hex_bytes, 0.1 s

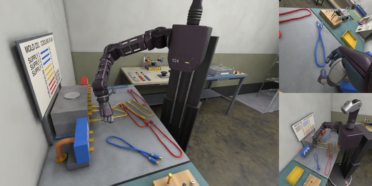R -141 477 599, -4 99 16, 49 16 -86, 11, tips 14 22 91, 15 56 92, 6 36 62, -8 34 56, -18 33 51. Base. Camera 572, 3 44 90, 100 -7 0

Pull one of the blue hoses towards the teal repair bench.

75689B86F7F77E9797DB8800800800800800800800800800800800800800800800800800800
